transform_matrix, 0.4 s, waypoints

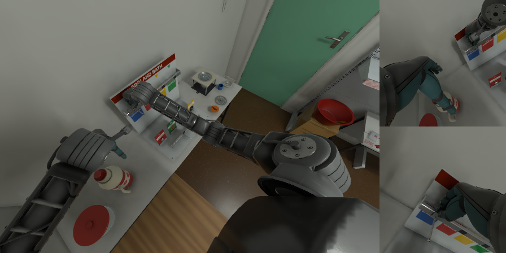R 704 -204 320, 19 0 -98, 98 1 19, 1, tips 15 40 124, 23 56 125, 7 56 125, -10 43 56. L 522 -1 422, 0 0 -100, -100 0 0, 96, tips 15 12 123, 21 -106 124, 4 -106 125, -13 -107 122. Camera 200 -51 872, 29 -37 -88, -79 -61 0
right matrix: -0.005 0.982 0.188 0.704 1.000 0.005 -0.001 -0.204 -0.002 0.188 -0.982 0.320; gripper: 0.001; thumb: 0.015 0.040 0.124; index: 0.023 0.056 0.125; middle: 0.007 0.056 0.125; ring: -0.010 0.043 0.056
left matrix: 0.000 -1.000 0.000 0.522 -1.000 0.000 0.000 -0.001 0.000 0.000 -1.000 0.422; gripper: 0.096; thumb: 0.015 0.012 0.123; index: 0.021 -0.106 0.124; middle: 0.004 -0.106 0.125; ring: -0.013 -0.107 0.122

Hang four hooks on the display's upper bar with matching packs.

right matrix: -0.004 0.983 0.185 0.703 1.000 0.005 -0.002 -0.204 -0.003 0.185 -0.983 0.312; gripper: 0.000; thumb: 0.016 0.054 0.119; index: 0.022 0.048 0.123; middle: 0.006 0.049 0.122; ring: -0.010 0.042 0.057
left matrix: 0.000 -1.000 0.000 0.522 -1.000 0.000 -0.001 -0.001 0.001 0.000 -1.000 0.422
